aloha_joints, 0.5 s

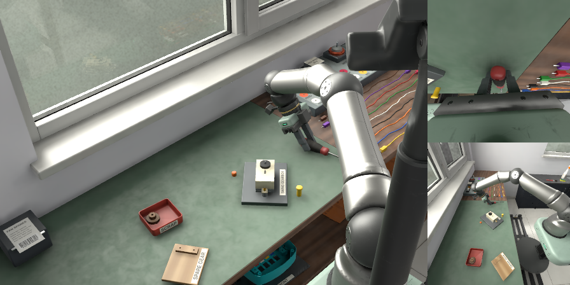R joints 43 70 29 56 -46 90 -25, 512 -377 17, -54 -12 -84, 22 -98 0, 30. Torso joints 405. Base. Camera -283 645 1026, 62 -49 -61, -66 -75 -6
[0.757, 1.228, 0.501, 0.974, -0.811, 1.576, -0.432, 0.27, 0.405, 0.000, 0.000, 0.000]

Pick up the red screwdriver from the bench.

[0.775, 1.193, 0.542, 0.980, -0.808, 1.607, -0.407, 0.23, 0.404, 0.000, 0.000, 0.000]
